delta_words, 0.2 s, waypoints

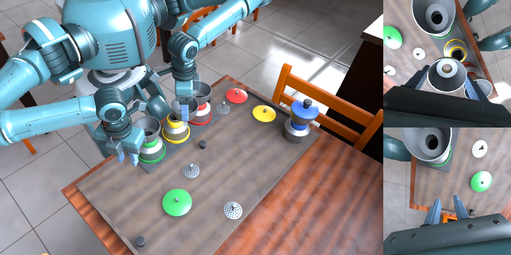R -172 635 436, 1 100 1, 95 0 -31, 31. L -21 614 617, 0 100 0, -2 0 100, 82. Base. Camera 793, 0 76 65, 100 0 0

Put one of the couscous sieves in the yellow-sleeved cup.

R right 23 down 16 near 9 tipnear 1 cw 5 L left 27 up 5 away 21 tipaway 0 close 10 B500500500
